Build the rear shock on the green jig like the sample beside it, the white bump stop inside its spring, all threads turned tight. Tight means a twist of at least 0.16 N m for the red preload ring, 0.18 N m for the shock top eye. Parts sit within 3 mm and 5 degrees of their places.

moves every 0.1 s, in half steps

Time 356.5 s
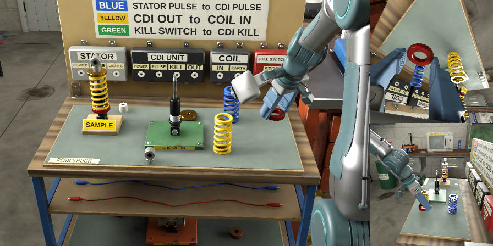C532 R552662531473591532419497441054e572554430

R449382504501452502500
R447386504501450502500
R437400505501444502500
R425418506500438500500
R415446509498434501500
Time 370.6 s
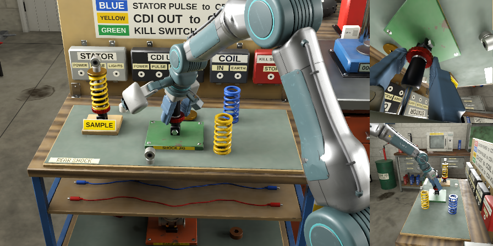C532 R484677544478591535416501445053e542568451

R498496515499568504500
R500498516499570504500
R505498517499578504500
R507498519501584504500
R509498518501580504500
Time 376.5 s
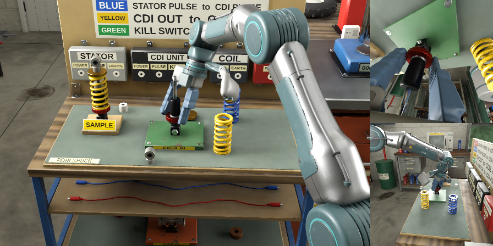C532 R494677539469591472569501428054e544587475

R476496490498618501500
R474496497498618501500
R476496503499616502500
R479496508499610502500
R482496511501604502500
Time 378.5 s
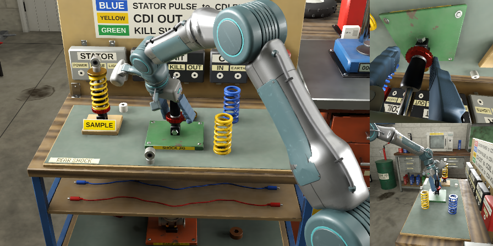C532 R486677550516591539409499541066e529578457

hold
hold
R498498499
R493498498498496501500
R492498492498476501500
R492496488500452500500
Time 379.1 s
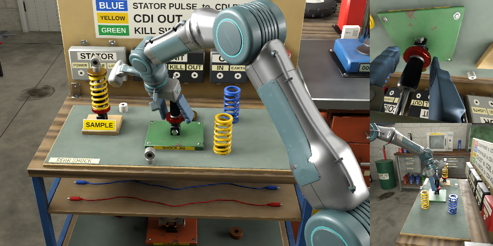C532 R484677550513591539406499534066e529578456

R494494479502430499500
R495496474500416500500
R497496474500414500500
R502496479501424502500
R505496480500430500500
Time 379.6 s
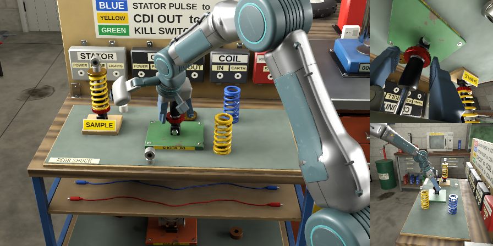C532 R483677545485590540406500466066e538569451

R507496479500432500500
R509496481500432500500
R512498482500432500500
R514498482499432498500
R516498481499424498500
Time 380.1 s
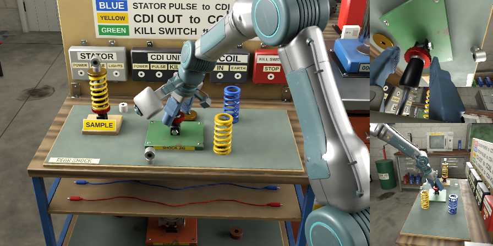C532 R485677540465590524444500417066e545568453

R520498482500412500500
R525498485500402500500
R528498490500392500500
R531498493500386500500
R534500501499384498500
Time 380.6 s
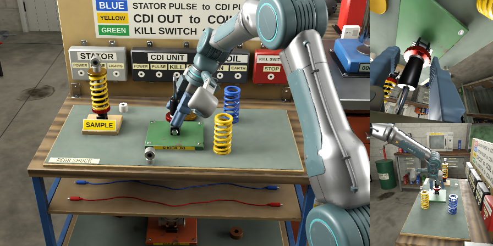C532 R491677537459590488531501405066e548576465

R533500505499384498500
R530500512502384499500
R526500520502384499500
R521500523501384498500
R515502525501394498500
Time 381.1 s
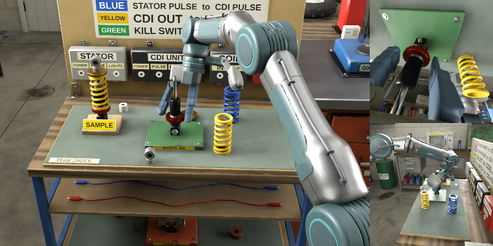C532 R499677541491591459598501480066e540598481

R508500521502416499500
R504498513502442499460
R497498505502472499460
R495500497500492500460
R497498497500500500460
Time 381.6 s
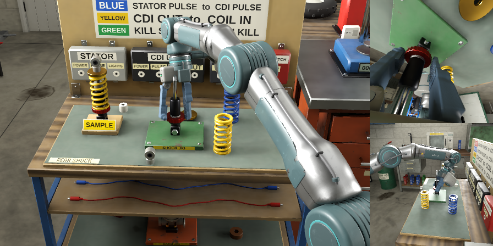C532 R499677545509591459597501525057e533609485

R504498499499502498490
R506498498502502499490
R504500499502500499490
hold
hold
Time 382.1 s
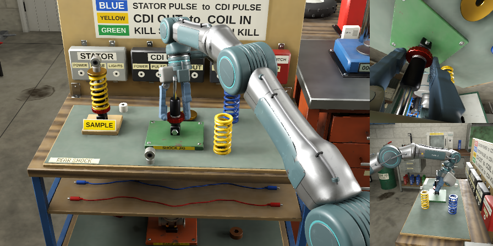C532 R498677544510591459597501526054e532610485

hold
hold
R504498493500526500500
R503498487500552500500
R498498480500582500500
R493498475500604500500
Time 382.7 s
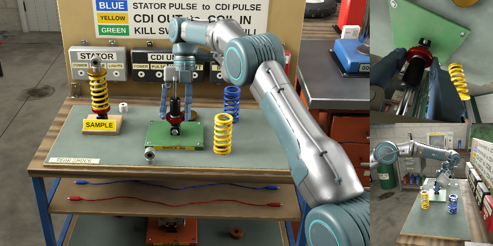C532 R498677542496591459600501493054e537602483

R487498475498616501500
R481496478496618501500
R479496485496618501500
R476496490498616501500
R476496496498616501500
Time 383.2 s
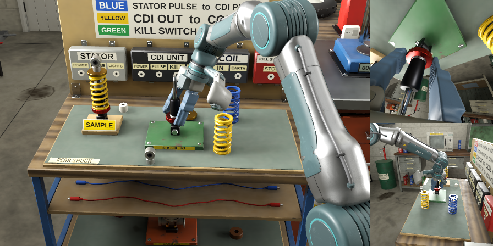C532 R492677538462591483543501410053e547579468

R475494501498616501500
R479494506501612502500
R482494509501606502500
R487494512501592502500
R491494513501578504500
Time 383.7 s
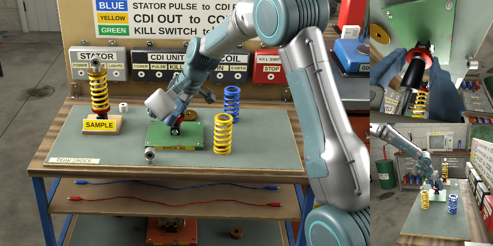C532 R486677540464591521450500413053e545569454

R493494512501570504500
R496494514501568504500
R496494516501568504500
R498494515501568504500
R500494516501568504500
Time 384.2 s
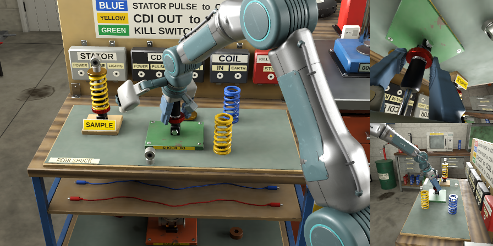C532 R484677545484591538408500460053e539569451

R503496518501574504500
R507496519501582502500
R510496520501582502500
R511496516502572501500
R511496511502554501513
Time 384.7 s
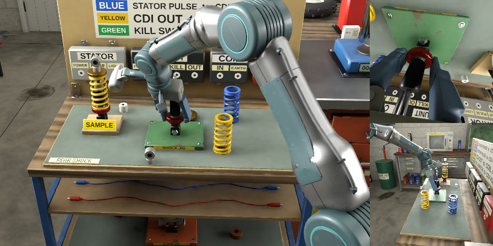C532 R485677549513591539404500529053e530577456

R508496506502526501500
hold
hold
hold
hold
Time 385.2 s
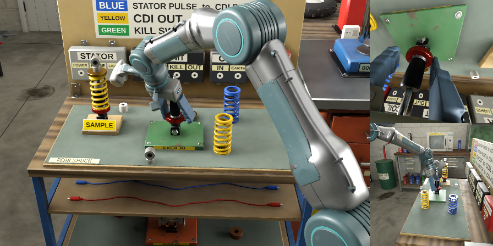C532 R486677550517591539409500540066e528578457

R499500498
R496500499498496501500
R492498494498476501500
R492498488501454502500
R494496479501430502500
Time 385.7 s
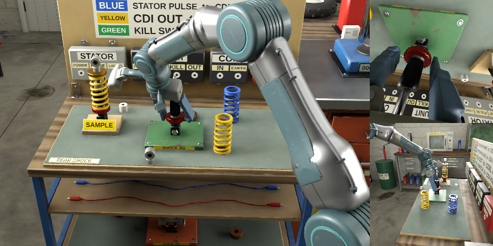C532 R484677549507591541402499519066e530576455

R495496474501414502500
R497494474501414502500
R500494477502424499500
R502496479502430499500
R507498479500432500500
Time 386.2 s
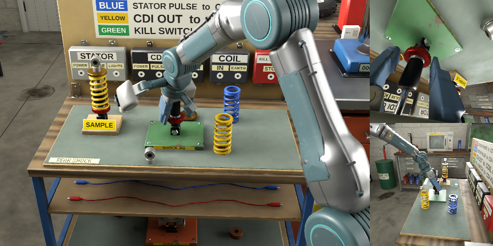C532 R483677543478590537414500449066e540569451

R511498480500432500500
R512498482499432498500
R512498482499432498500
R514496484500424500500
R520498482498412501500
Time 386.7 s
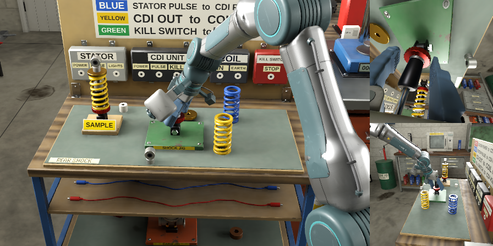C532 R486677539460590516463500407066e546568454

R525498485500402500500
R530498488500392500500
R533498493500386500500
R534500501499384498500
R531500508501384498500
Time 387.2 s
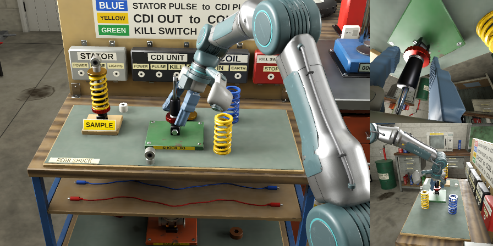C532 R494677537465590475559501419066e547580469

R530500512502384499500
R528500517502384499500
R522502525501384498500
R513502525501392498500
R508500521501414498500
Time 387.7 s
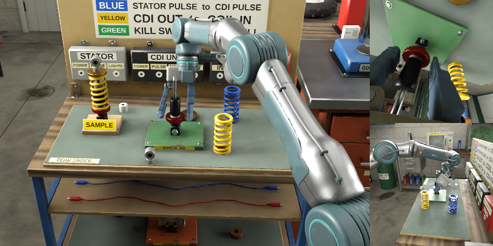C532 R500677543502591458600501507066e537603483

R504498513502442499460
R499498504502472499460
R495500497500492500460
R501500498501500498460
R506500498502502499490
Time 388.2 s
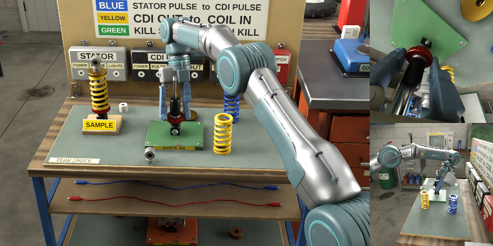C532 R498677544510591459597501526054e532610485

R506500498502502499490
R506500498499502498490
hold
hold
hold
hold
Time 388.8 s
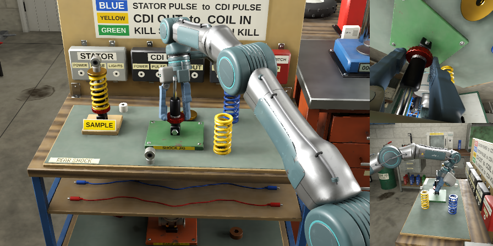C532 R498677544510591459597501526054e532610485

R504500493502524499500
R503500487502552499500
R498500480500584500500
R494498477498604501500
R487498477498616501500
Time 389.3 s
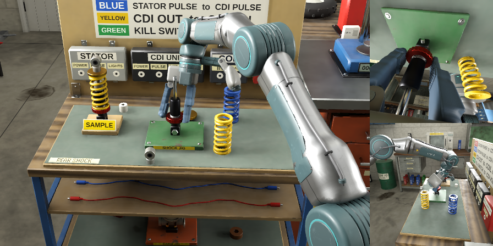C532 R496677540484591462593501463054e540597481

R482498480498618501500
R479496485498618501500
R476496490498618501500
R476496496498618501500
R475494501499618502500
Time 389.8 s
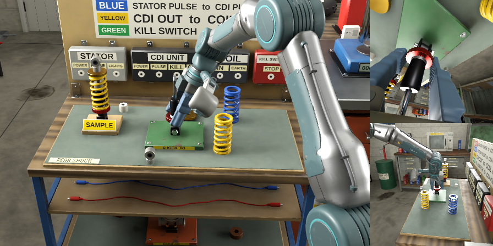C532 R490677538458591495513501401053e547576465

R479494506499612502500
R482494511499606502500
R487494512499592502500
R491494513501580504500
R494494514501572504500
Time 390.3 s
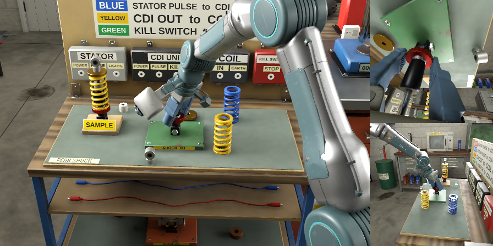C532 R485678542469591528434500425053e544568453

R496494514501568504500
R498494515501568504500
R500494515501568504500
R500494515501568504500
R505496517501574502500
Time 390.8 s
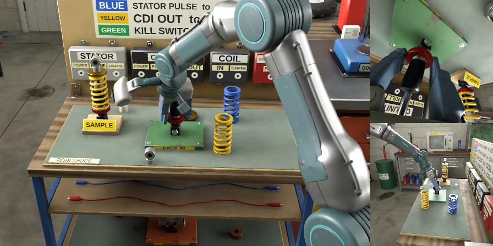C532 R484678546491591541402500479053e538570451

R507496519501582502500
R509496518501582502500
R511496516501572502500
R511496511501554502513
R508496506502526501500
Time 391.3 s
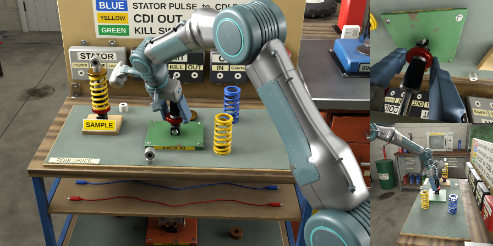C532 R486677550517591538408500540057e529578457

R505496503502506501500
hold
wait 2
R499500498
R495500497498496501500
R490498494498476501500
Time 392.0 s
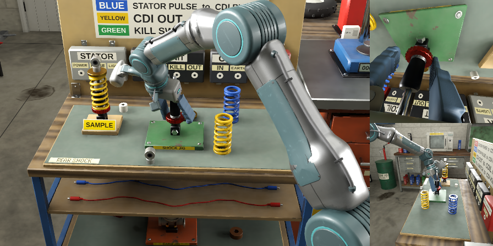C532 R486677550516591539408500540066e528579457

R490496488501452502500
R494496479501432502500
R495496474501418502500
R497496476500416500500
R502494479502424499500
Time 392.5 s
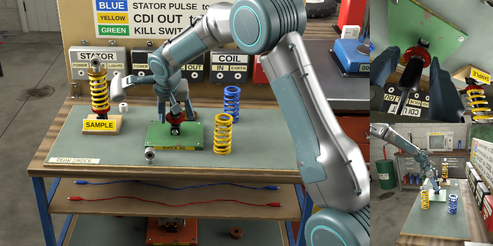C532 R483677546491591541402500480066e536571452

R502496479500430500500
R505498480500432500500
R509498481500432500500
R512496482500432500500
R514496482500432500500
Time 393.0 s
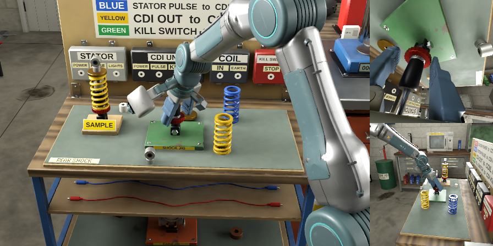C532 R484677541468590529433500426066e544568452

R516498481500424500500
R520498482499412498500
R523498485499402498500
R528498488500394500500
R533500493500388500500
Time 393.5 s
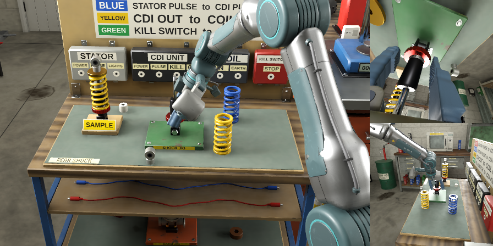C532 R489677537457590497508501400066e548573461

R535500499500384500500
R533500505499384498500
R528500513499384498500
R526500518502384499500
R521500523502384499500
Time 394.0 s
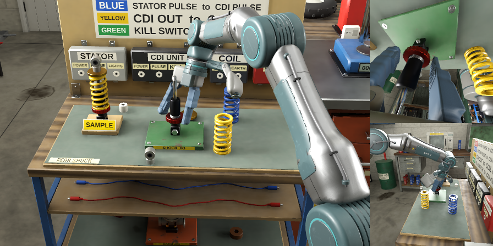C532 R498677540481590462591501458066e542593479

R515500525502392499500
R508500523501412498500
R504500513501438498460
R497498505502470499460
R495498497502492499460
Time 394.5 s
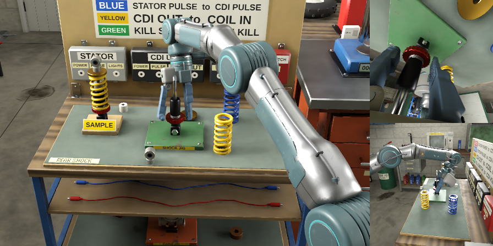C532 R499677545510591459597501525064e533609485

R497498497500500500460
R504498499500500500490
R506498498500500500490
R506498498502502499490
hold
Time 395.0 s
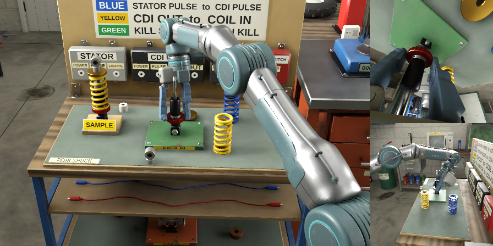C532 R498677544510591459597501526054e532610485

hold
hold
hold
R504498493500524500500
R503498487500552500500
R498498480500582500500
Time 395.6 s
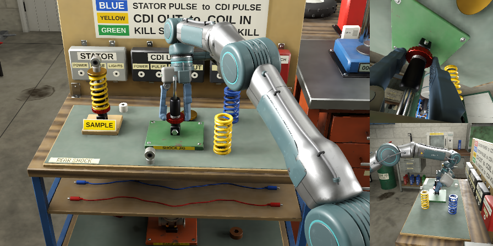C532 R498677543503591458600501508054e535605484

R493498475500604500500
R487498477498616501500
R484496480496618501500
R479496485496616501500
R476496490498616501500
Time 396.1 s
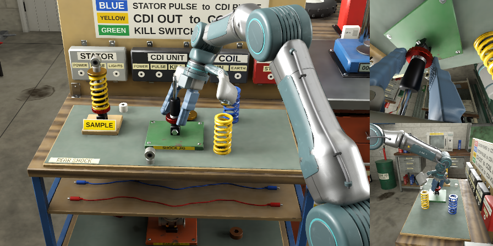C532 R493677538466591475561501421054e546583472

R476496496498618501500
R478496502498618501500
R479496508501612502500
R482496511501606502500
R485494513501592502500
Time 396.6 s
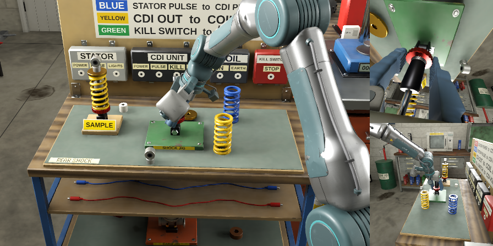C532 R487678540461591515464500407053e546570456

R489494513501578502500
R494494514501570504500
R494494514501568504500
R496494516501566504500
R498494515501566504500
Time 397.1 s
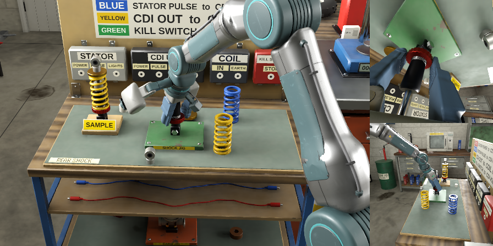C532 R484678544479591536414500449053e541569451

R500496516501568504500
R503496518501574504500
R506496521501582502500
R510496520501582502500
R511496518502572501500
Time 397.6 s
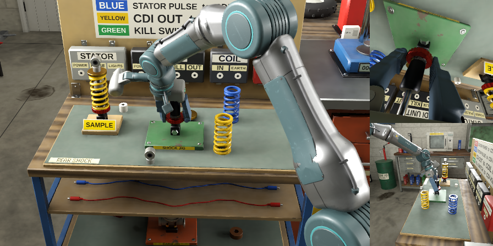C532 R485678548505591541400501510053e531575454

R512496513502552501513
R508496506502526501500
hold
R503500497
hold
